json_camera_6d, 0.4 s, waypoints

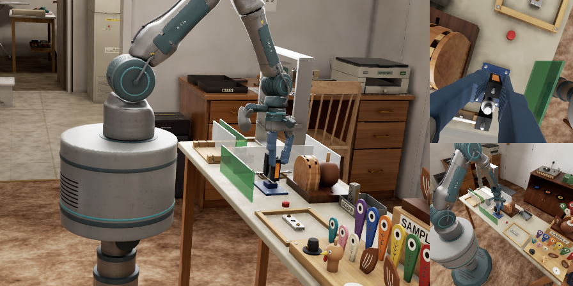R 191 63 1902, -3 100 8, -95 0 -32, 22. Base. Camera 658, 7 -96 -26
{"arm": {"position": [0.191, 0.063, 1.902], "rotation": [0.323, 0.084, -0.943, -0.946, 0.001, -0.324], "gripper": 0.022}, "base": [0.000, 0.000, 0.000]}

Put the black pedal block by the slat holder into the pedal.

{"arm": {"position": [0.190, 0.065, 1.904], "rotation": [0.331, 0.082, -0.940, -0.943, 0.012, -0.332], "gripper": 0.036}, "base": [0.000, 0.000, 0.000]}
